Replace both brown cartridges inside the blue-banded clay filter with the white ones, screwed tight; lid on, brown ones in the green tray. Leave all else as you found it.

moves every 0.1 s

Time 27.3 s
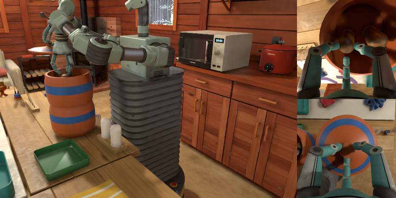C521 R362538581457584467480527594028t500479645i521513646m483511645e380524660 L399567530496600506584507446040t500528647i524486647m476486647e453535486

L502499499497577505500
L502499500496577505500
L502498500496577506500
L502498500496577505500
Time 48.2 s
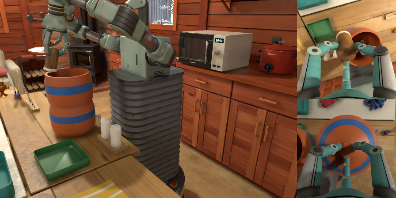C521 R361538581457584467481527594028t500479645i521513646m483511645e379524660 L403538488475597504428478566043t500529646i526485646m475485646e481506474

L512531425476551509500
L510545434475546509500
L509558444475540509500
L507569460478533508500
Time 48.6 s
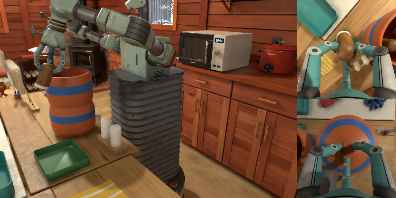C521 R361538581457584467480527594028t500479645i521513646m483511645e380524660 L405552467465594494470496595043t500529646i525485646m475485646e492515463

L505576474481526508500
L504580487484519507500
L502582495486514507500t500468483i460522472m539524472
L502583499488511507500
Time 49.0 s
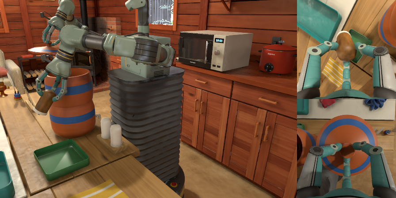C521 R361538581457584467480527594028t500479645i521513646m483511645e379524660 L405578462456589485491512599043t500529646i525485646m474485646e500530455

L502582501489510507500
L502578502490510506500
L502572502490509506500
L502562502491507505500
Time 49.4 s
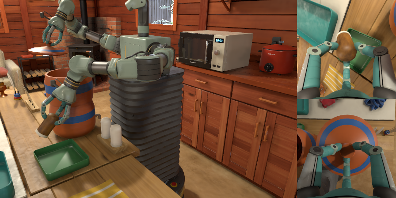C521 R361538581457584467480527594028t500479645i521513646m483511645e379524660 L405602462449584480500523597043t500529646i525485646m474485646e502545452

L502552502492506505500
L502533502
L502517501
hold
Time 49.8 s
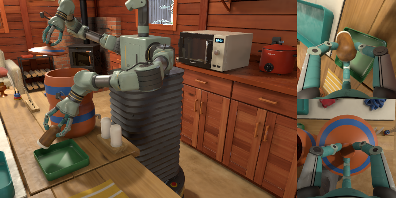C521 R361538581457584467480527594028t500479645i521513646m483511645e379524660 L405613462445581478503528596043t500529646i525485646m474485646e503554452

hold
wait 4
L501498500
L500498500i461523472m540523471
hold
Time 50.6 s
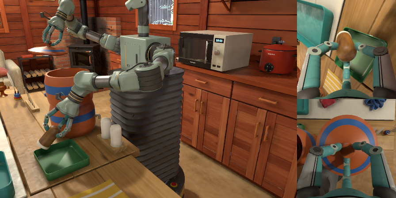C521 R361538581457584467480527594028t500479645i521513646m483511645e379524660 L405614462445581478503528596043t500529646i525485646m474485646e503554452

hold
hold
hold
L502511501
L502524501
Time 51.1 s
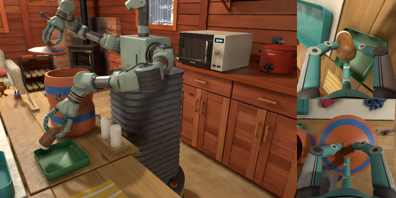C521 R361538581457584467480527594028t500479645i521513646m483511645e379524660 L405615462445581478503528596043t500529646i525485646m474485646e503554452

L502532501
L502530500
L501520500
hold
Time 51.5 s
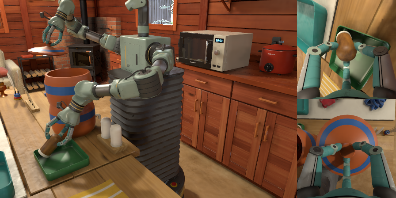C521 R361538581457584467481527594028t500479645i521513646m483511645e379524660 L405624462445581478503528596043t500529646i525485646m474485646e503560453

hold
hold
hold
L503501501t500475488i469519481m532518481
L505503502t500491497i488507496m512507496
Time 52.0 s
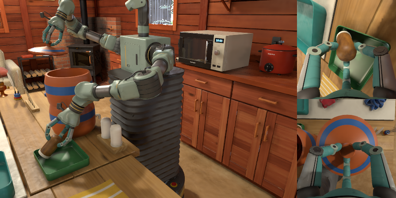C521 R361538581457584467480527594028t500479645i521513646m483511645e379524660 L405625462445581478503528596043t500529646i525485646m474485646e502561453

L508508503t500501500i500499500m499500500
L512514504t500502500i501499500m498499500
L514519505t500503500i502499500m498499500
L515518506t500503500i502499500m497499500
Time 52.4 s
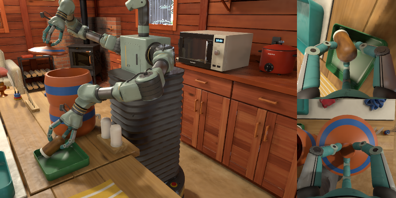C521 R362538582457584467480527594028t500479645i521513646m483511645e379524660 L407627463445580478503528596049t500532646i528483646m472484646e504563452

L516504506t500509500i507496500m492496500
L518485507501500499500t500509500i508496500m492495500
L521465510503497499500t500508500i506497500m493495499
L525451515507494497500t500502500i502499500m498499500
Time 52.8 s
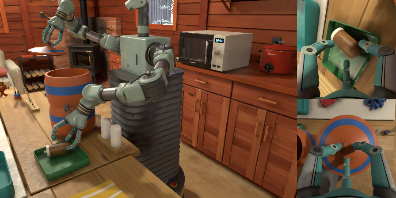C521 R361538581457584467481527594028t500479645i521513646m483511645e379524660 L412628465445581478503528596066t500542646i535479646m464480647e508562452

L530442520514487494500t500499500m501500500
L534437524520481491500
L540442530526474487500m501501500
L546451537529468483500
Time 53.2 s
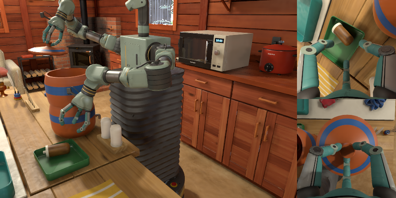C521 R362538581457584467481527594028t500479645i521513646m483511645e379524660 L422609472455588485487510599067t500542646i536479646m464479646e512551450

L551468541531462479500
L553483543530459476500
L551497541527460475500
L547505538522463476500
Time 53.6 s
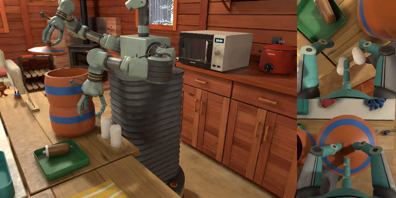C521 R361538581457584467481527594028t500479645i521513646m483511645e379524660 L436602483476597499453489588067t500542646i536479646m464479646e512546450

L541508532517468478500
L534508527513473481500
L523505518508482487500
hold
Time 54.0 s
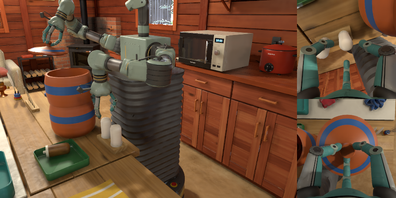C521 R361538581457584467480527594028t500479645i521513646m483511645e379524660 L450605494498599514422490562067t500542646i536479646m464479646e512549450

hold
Ri458480464m540481464 L503500501501499499500
hold
hold
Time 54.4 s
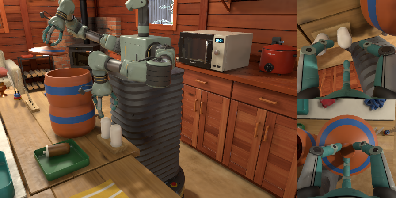C521 R361538581457584467480527594028t500479645i521513646m483511645e379524660 L451605495500599516420491559067t500542646i536479646m464479646e512550450

L501499500
hold
L502505501t500498500i497502500m503502500
L503515503t500489498i486508497m514508497
L504526503t500496500i496503500m505503500
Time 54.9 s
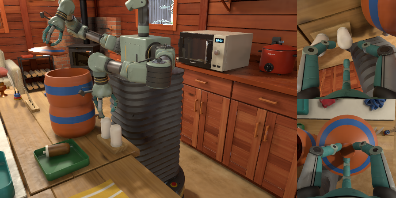C521 R361538581457584467480527594028t500479645i521513646m483511645e379524660 L452608495500599516420491559052t500535645i528483645m471484645e512551450

L503532503t500487498i486509496m515508496
L503532502t500504502i506497502m494496502
L502528501
L502521500t500508501
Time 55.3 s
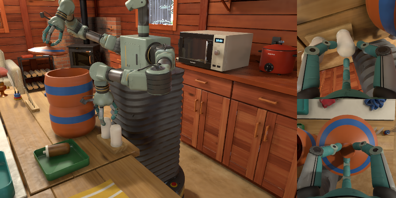C521 R361538581457584467480527594028t500479645i521513646m483511645e379524660 L452618496501599516420491559057t500537647i531482647m469482647e512556450

Lm496498500
hold
hold
L501499501
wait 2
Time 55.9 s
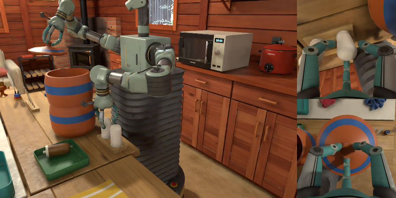C521 R361538581457584467480527594028t500479645i521513646m483511645e379524660 L452620496500599516420491559061t500539646i533481647m466481646e512558450

Lt500495500i495503500m504502500
hold
Lt500495500i495503500m504502500
Lt500495500i495503500m504502500
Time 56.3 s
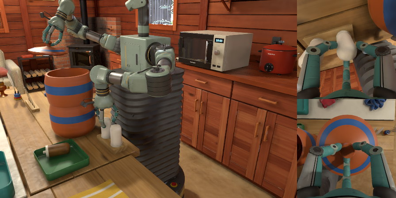C521 R361538581457584467480527594028t500479645i521513646m483511645e379524660 L452620496500599516420491559051t500534646i528484647m470483646e512558450

Lt500496500i495503500m504502500
Lt500501500i499500499m504502500
Lt500501500i500500499m504502500
Lt500486496i483510493m515509494
Lt500473489i467519482m530517483
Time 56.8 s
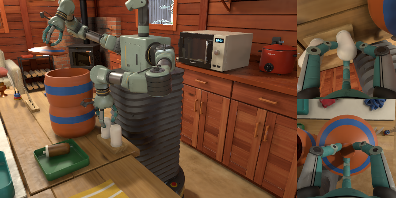C521 R362538581457584467480527594028t500479645i521513646m483511645e379524660 L452620496500599516420491559046t500532646i527485646m474485646e512558451

L501499500t500464482i458524470m539523471
L501493500t500466482
L501481500m539522472
L502465500500498500500
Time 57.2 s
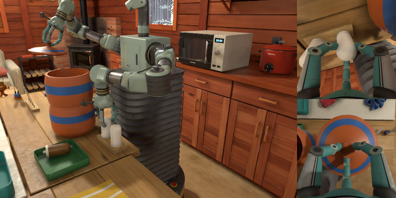C521 R361538581457584467481527594028t500479645i521513646m483511645e379524660 L452619496500599516420491559043t500530646i525484646m475486646e512558450

L502448500500496500500i460525470
L502434501500492500500
L501423500500490500500
L501417500500488500500
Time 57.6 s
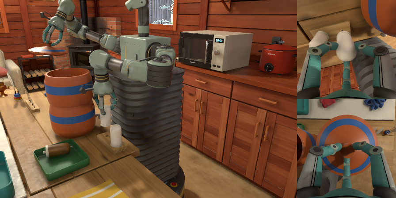C521 R362538581457584467480527594028t500479645i521513646m483511645e379524660 L452601496499599516416491554043t500530646i525484646m475485646e513548450

L501414500500487500500
L502413501500486500500
L502412501500486500500
L503412502500486500500
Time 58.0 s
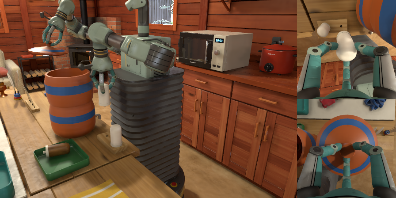C521 R361538581457584467481527594028t500479645i521513646m483511645e379524660 L452575496497599515409491541043t500530646i525484646m475485646e512534452

L502412501500486500500
L500413503500486500500
L495415506500485500500t500468483m540521472
L482426515500485500500
